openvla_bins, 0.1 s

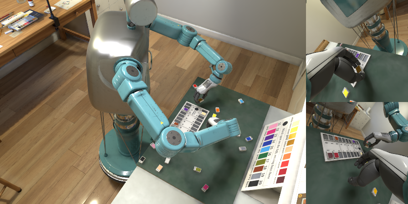R 284 156 1228, -2 66 75, -12 -75 65, 44, tips 15 18 124, 21 76 125, 4 77 125. L 266 -18 1398, -1 65 76, 84 -40 36, 28, tips 15 -25 124, 21 -68 125, 4 -68 125. Base. Camera 1102, 1 -66 -75

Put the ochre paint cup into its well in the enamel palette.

139 130 126 128 145 149 116 128 128 128 128 128 128 128 128 128 127 134 123 130 105 103 35 128 128 128 128 128 128 128 128 128 128 128 128
